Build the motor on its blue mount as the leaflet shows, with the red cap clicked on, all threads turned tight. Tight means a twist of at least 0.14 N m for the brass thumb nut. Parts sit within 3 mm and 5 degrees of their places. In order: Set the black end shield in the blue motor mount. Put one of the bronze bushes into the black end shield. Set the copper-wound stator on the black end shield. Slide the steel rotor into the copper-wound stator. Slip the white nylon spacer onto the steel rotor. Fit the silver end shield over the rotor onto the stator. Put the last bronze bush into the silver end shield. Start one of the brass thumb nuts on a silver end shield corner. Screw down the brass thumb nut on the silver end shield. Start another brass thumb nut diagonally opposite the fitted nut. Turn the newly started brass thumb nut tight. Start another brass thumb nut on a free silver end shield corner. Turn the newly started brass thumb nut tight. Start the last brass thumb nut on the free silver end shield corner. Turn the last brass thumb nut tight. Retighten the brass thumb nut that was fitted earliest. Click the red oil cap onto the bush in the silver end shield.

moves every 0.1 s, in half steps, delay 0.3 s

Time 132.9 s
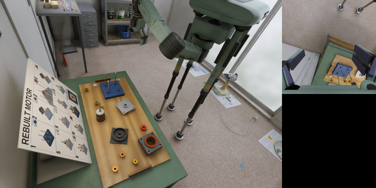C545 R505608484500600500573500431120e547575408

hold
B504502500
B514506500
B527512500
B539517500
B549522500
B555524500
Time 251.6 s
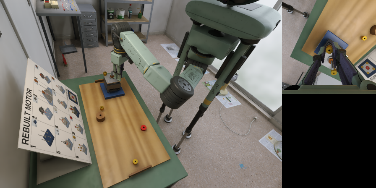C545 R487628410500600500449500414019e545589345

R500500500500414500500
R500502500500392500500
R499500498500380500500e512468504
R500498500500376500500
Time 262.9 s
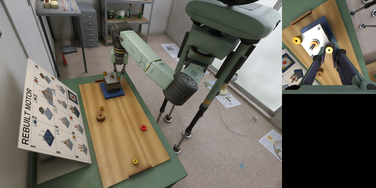C545 R487628410500600500599500485019e547583345

R500500500500614500500e501496502
R500500500500614500500
R500500500500614500500e503492501
R500500500500614500500
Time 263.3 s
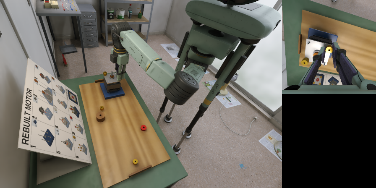C545 R487628410500600500556500417019e547583345

R500500500500608500500
R500500500500568500500e494516499
R500500500500528500500
hold
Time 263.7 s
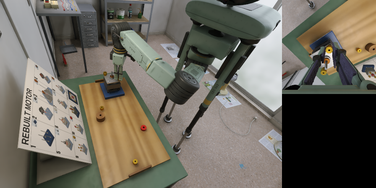C545 R487628410500600500487500401019e548583345

hold
R500500500500474500510
R500500500500446500507
R500500500500418500500
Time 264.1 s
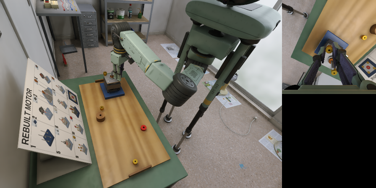C545 R487628410500600500448500415019e547585345

R498498501500398500500
R498498501500390500500
R500500500500386500500
R500500500500384500500
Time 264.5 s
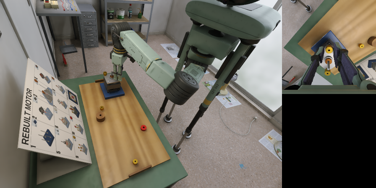C545 R487628410500600500471500404026e548582345

R499500498500388500500e507488500
R499500498500386500500e502498499
R500500500501388502500e499506498
R500500500500386500500
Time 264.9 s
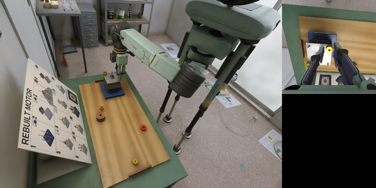C545 R487628410500600500549500413026e551574347

R500500500500386500500e500500500
R500500500500388500500e502500499
R500500500500388500500e499506498
R499500498500386500500e503496501
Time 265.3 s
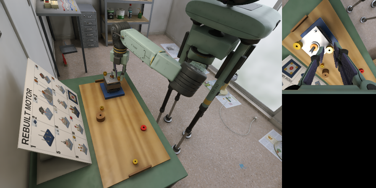C545 R487628410500600500599500489026e551573347

R500500500500388500500e499506498
R502500499500384500500e502500499
R500500500500388500500e499504498
R500500500500386500500e501494502
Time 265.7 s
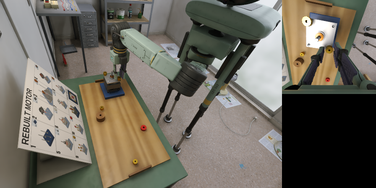C545 R487628410500600500576500565026e551574347

R500500500500386500500e497506499
R500500500500386500500e500500500
R500500500500386500500e497506499
R500500500500386500500e501496502
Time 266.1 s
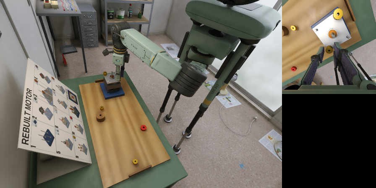C545 R487628410500600500503500600026e551574347

R501500502500386500500e499506498
R501500502500388500500e501494502
R500500500500394500500e503492501
R500500500500434500500
